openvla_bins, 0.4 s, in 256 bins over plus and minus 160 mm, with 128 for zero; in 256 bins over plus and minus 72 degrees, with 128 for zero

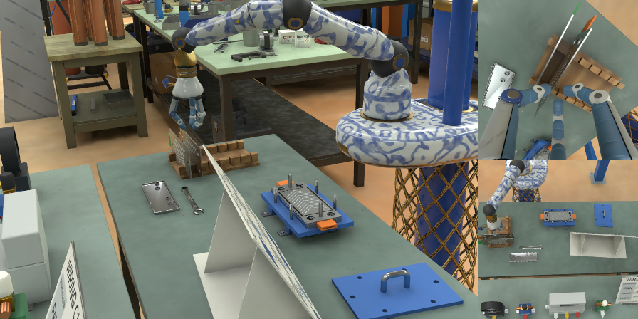R -147 -106 1791, 4 93 37, 94 -16 31, 22, tips 0 -22 146, 15 9 145, -15 9 145. Base. Camera 703, -5 -93 -37

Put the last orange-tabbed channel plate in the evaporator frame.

128 129 129 128 128 128 35 128 129 129 128 128 128 128 128 128 128 128 128
